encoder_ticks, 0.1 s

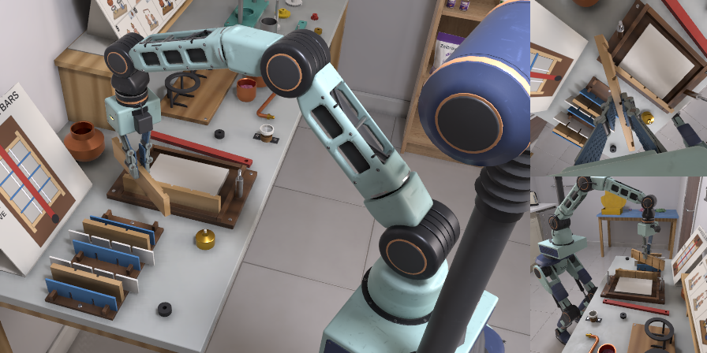R joints -1 44 9 68 -7 69 27, 640 69 914, 1 0 -100, -29 -96 0, 14. Torso joints 276. Base. Camera -145 747 1807, 41 -62 -67, -80 -60 6
2035,2547,2155,2816,1969,2831,2356,14,276,0,0,2048

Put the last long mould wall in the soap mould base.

2032,2540,2109,2789,1999,2864,2505,0,276,0,0,2048
